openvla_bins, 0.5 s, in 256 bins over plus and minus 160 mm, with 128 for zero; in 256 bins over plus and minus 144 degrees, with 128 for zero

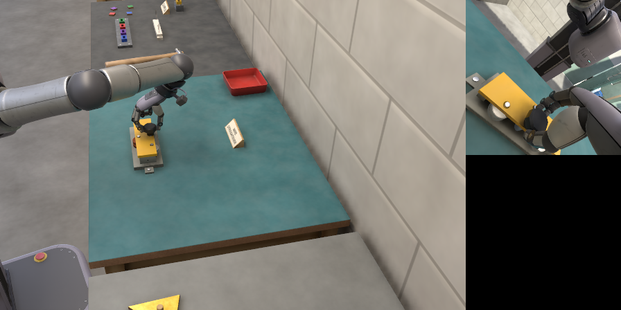R -234 -79 1359, -1 79 61, -99 6 -10, 31, tips 13 17 104, 20 61 105, 5 60 105, -9 34 51. Base. Camera 830, 1 -80 -60

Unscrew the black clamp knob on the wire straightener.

128 127 127 129 85 95 51 128 129 128 128 128 128 128 128 128 128 128 127 128 128 128
